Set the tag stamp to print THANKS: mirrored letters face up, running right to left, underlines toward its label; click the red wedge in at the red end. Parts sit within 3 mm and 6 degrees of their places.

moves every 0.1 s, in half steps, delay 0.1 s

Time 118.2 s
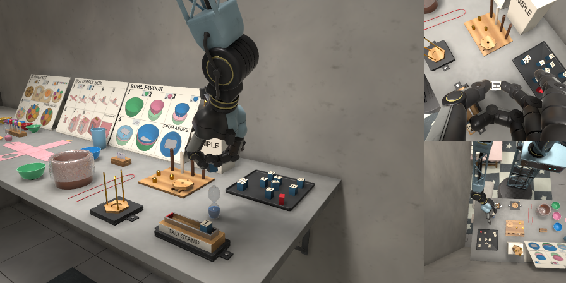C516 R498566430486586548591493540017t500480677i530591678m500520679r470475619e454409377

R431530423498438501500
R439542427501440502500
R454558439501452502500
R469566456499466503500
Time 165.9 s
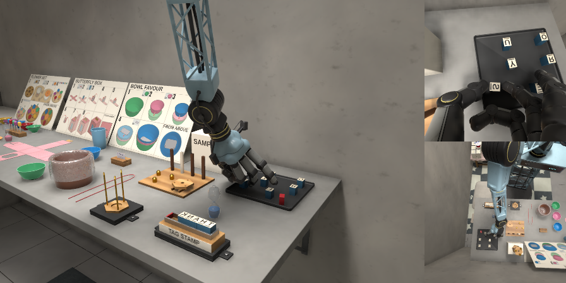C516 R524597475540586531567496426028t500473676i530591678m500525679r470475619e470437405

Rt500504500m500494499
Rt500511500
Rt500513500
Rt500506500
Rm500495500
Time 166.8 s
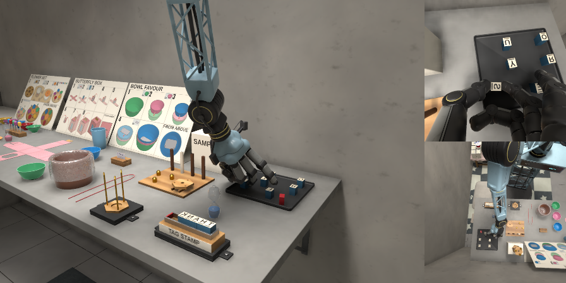C516 R524597475540586531567496426018t500478677i530591678m500519679r470475619e470437405

Rt500502496m500487495
hold
hold
R500490500
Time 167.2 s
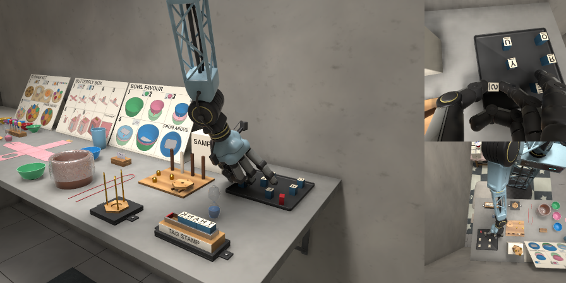C516 R524597475540587531567496426017t500475674i530591678m500515678r470475619e470438405

R499476498
R497450495
R491430489500498500500
R479414471500488500500
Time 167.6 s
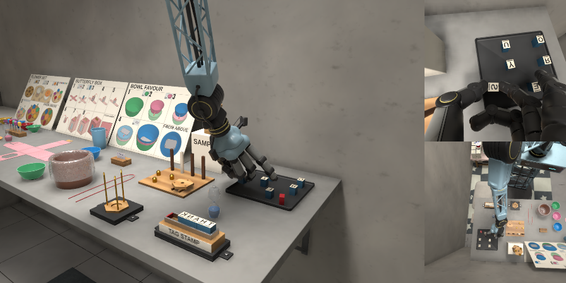C516 R523592475540586531567496426017t500474674i530591678m500515678r470475619e468433405

R464412452500476500500
R459430440500464500500
R459452440500456500500
R461470442499452503500
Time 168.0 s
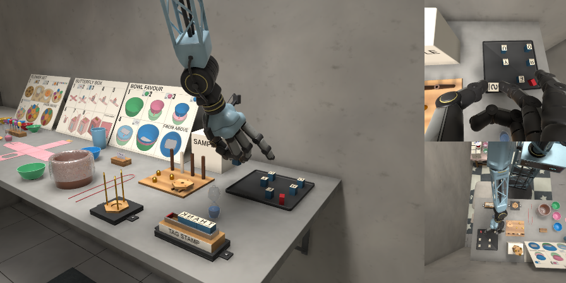C516 R517574467536586536577495436017t500474674i530591678m500515678r470475619e461417393

R459476440499452503500
R458480439501450502500
R455486434501446502500
R451488427501440502500e476492392
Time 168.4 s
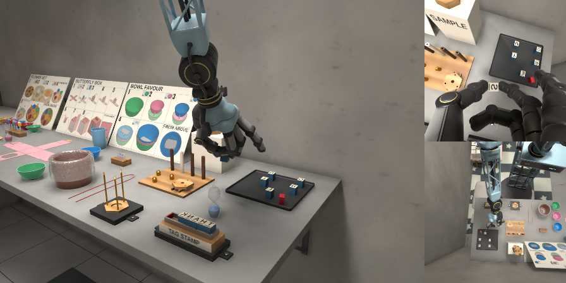C516 R509568455522587545593494465017t500474674i530591678m500515678r470475619e458414372

R446492423501436502500e474494400
R446496423503434501500e476500411
R449504424503434501500e480506420
R450508425501436502500e483510433
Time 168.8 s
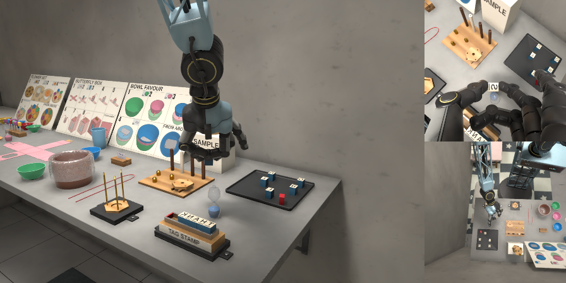C516 R498566440502587550600494507017t500474674i530591678m500515678r470475619e455414352

R451514427501434502500e489512445
R453520430501434502500e496516457
R457530433501434502500
R462538437500434500500
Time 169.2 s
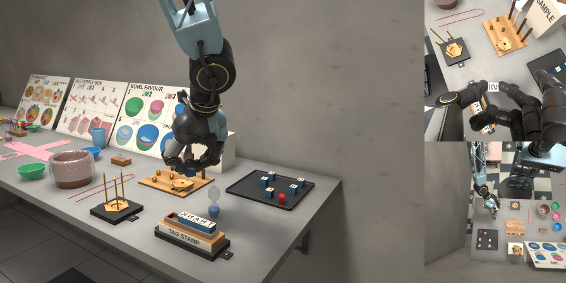C516 R487568425480586547586493550017t500474674i530591678m500515678r470475619e454419340

R468548447500446500500
R477558460499462503500
R487558473499478503500
R496550486
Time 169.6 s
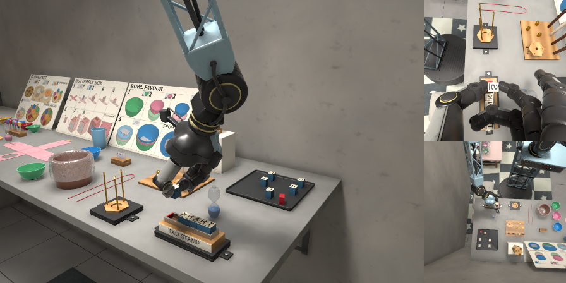C516 R480576414465586537562492578017t500474674i530591678m500515678r470475619e458427336

R500532496
R500520500
R502510499
R500506500
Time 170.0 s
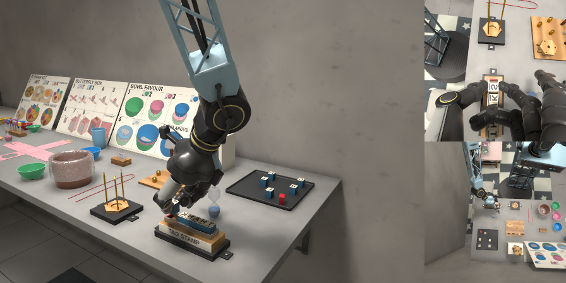C516 R479584412463586535559493580017t500474674i530591678m500515678r470475619e462433336

R500504500499500498500
hold
R500502500
hold
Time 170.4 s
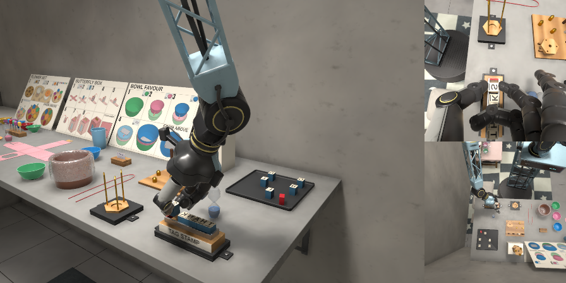C516 R479584412463586535559493581017t500474674i530591678m500515678r470475619e462433337

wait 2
R501504502500502500500
R504508502502506499500
R506512501
R506512498
